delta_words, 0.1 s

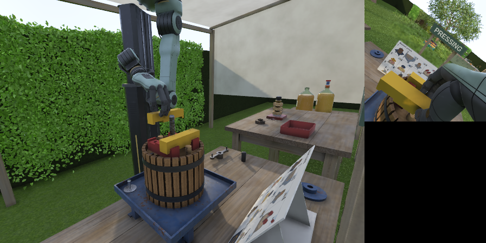R -93 141 675, 12 99 -10, 70 -16 -69, 31, tips 20 29 149, 31 79 150, 8 79 150, -14 52 67. Base. Camera 519, -1 26 97, 100 3 0

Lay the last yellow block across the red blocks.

R left 18 down 9 near 39 tipaway 0 close 14t502523494i499489497m499489496r500500500 B500500500
